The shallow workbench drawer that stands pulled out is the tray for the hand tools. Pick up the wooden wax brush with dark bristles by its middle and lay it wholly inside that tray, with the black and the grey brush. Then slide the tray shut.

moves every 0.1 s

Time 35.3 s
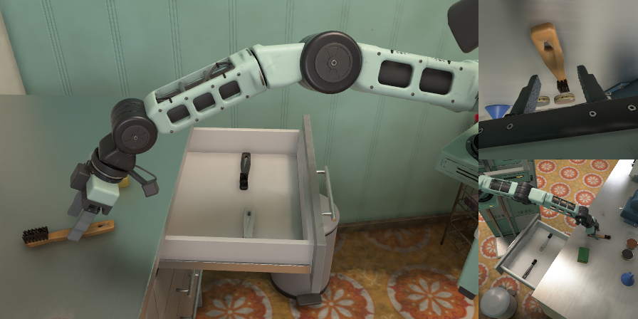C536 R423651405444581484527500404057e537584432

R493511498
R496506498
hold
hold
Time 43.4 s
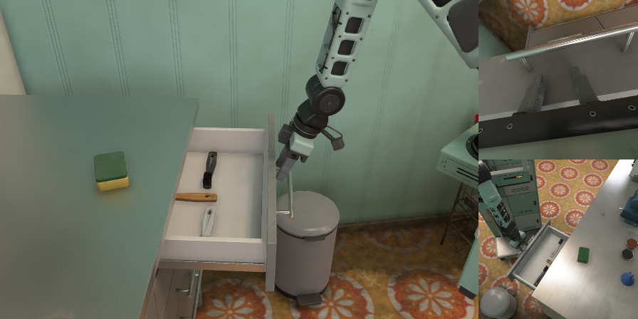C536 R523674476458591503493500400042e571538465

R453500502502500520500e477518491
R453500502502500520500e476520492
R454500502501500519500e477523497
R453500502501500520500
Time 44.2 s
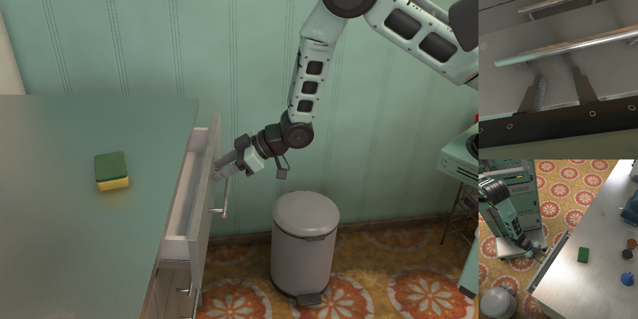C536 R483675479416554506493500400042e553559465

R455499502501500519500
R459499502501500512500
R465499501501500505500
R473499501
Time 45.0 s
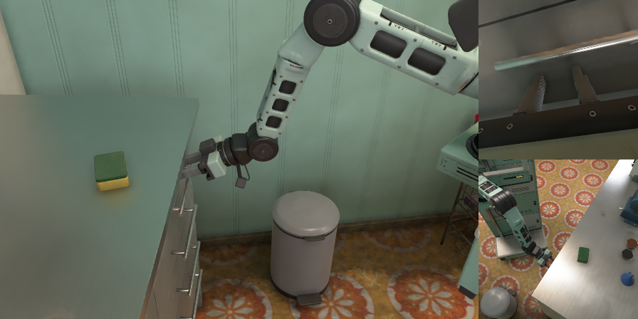C536 R461675480409540507493500400042e547572465

hold
hold
hold
hold
R515494499
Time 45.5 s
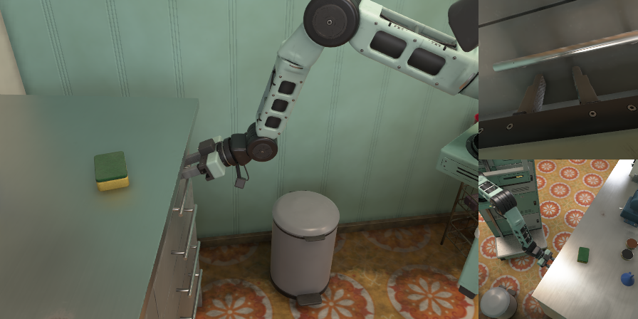C536 R461675480409541506493500400042e546573465

R529490498
R542485497
R548484496
R543486497
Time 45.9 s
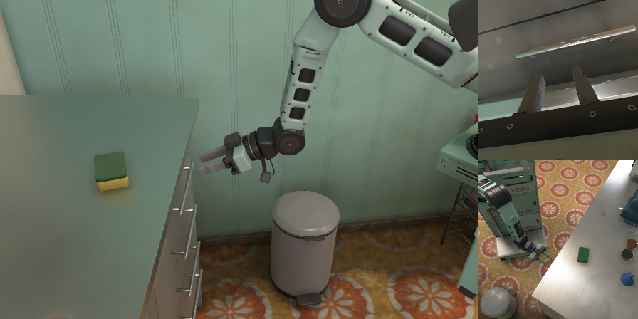C536 R479669479409541507493500400042e551564466

R532490498
R517494499
hold
hold
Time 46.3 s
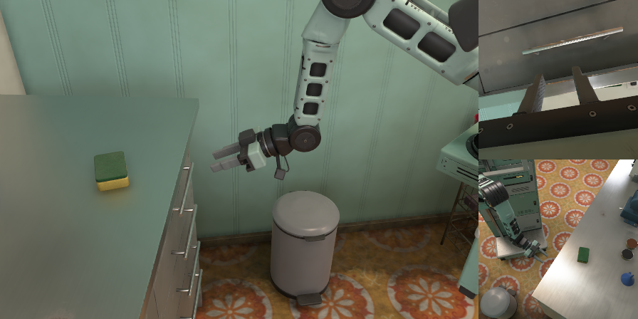C536 R485667478409541507493500400042e554560467

hold
hold
hold
hold
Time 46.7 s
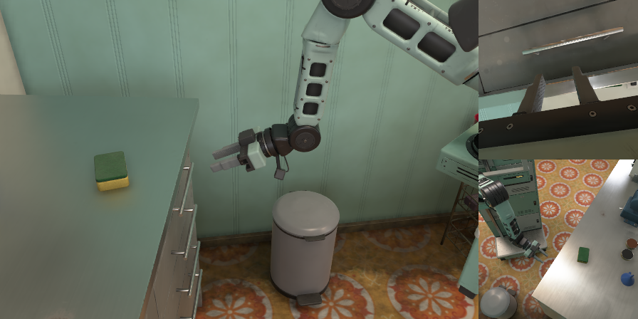C536 R485667479409541507493500400042e554560467

hold
hold
hold
hold
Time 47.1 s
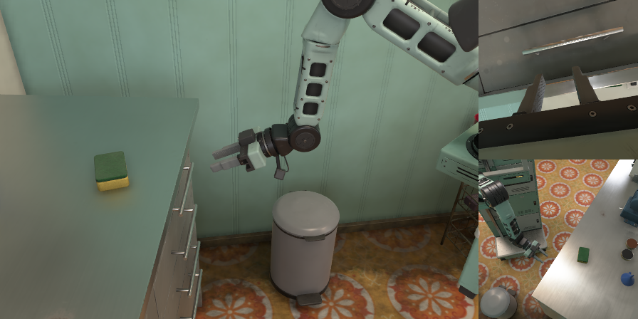C536 R485667479409541506493500400042e554560467

done
